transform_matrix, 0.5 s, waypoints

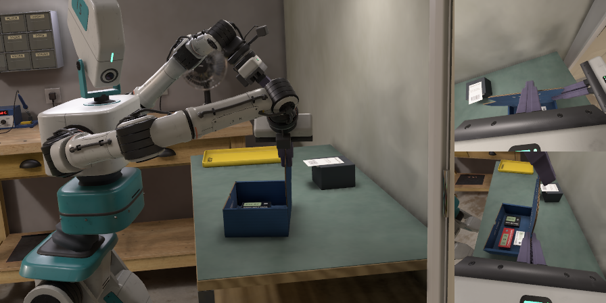R 573 -145 191, 0 70 -71, 100 -2 -2, 3. L 588 -61 301, 65 -1 -76, -1 -100 0, 0. Base. Camera 625 -1552 548, -14 96 -23, 99 12 -7
right matrix: 0.023 1.000 -0.001 0.573 0.712 -0.015 0.702 -0.145 0.702 -0.017 -0.712 0.191; gripper: 0.003
left matrix: 0.764 -0.007 0.645 0.588 -0.004 -1.000 -0.007 -0.061 0.645 0.003 -0.764 0.301; gripper: 0.000
base: 0.000 0.000 0.000

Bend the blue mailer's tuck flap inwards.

right matrix: 0.025 1.000 -0.007 0.573 0.709 -0.013 0.705 -0.145 0.705 -0.023 -0.709 0.191; gripper: 0.000
left matrix: 0.764 -0.008 0.645 0.533 -0.005 -1.000 -0.006 -0.061 0.645 0.001 -0.764 0.265
